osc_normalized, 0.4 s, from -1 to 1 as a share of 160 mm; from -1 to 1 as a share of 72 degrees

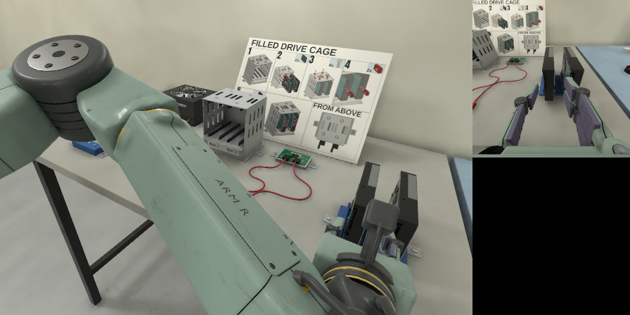R 580 -535 96, 91 -23 -34, -24 -97 -1, 46. Base. Camera 282 -429 368, 83 21 -51, 27 -96 4

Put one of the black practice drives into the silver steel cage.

[0.040, -0.013, -0.017, 0.000, 0.000, 0.000, 0.23, 0.000, 0.000, 0.000]
